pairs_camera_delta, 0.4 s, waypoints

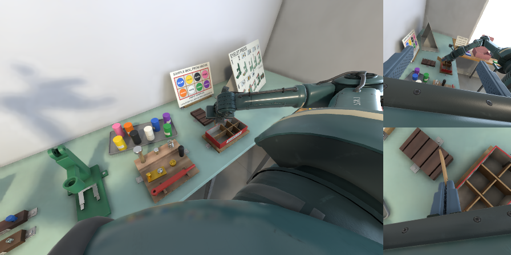R 115 -47 639, 0 15 99, 100 -1 0, 2. L -399 -122 175, 82 -35 45, 57 53 -63, 110. Base. Head -36 45. Camera 517, 0 -71 -70

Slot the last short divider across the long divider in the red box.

R: position x=+30 y=+36 z=-36 rotation rx=-1.2 ry=-17.8 rz=-17.7 grip=-2 | L: position x=+0 y=+0 z=+0 | base forward=+0 left=+0 turn_left=+0.0
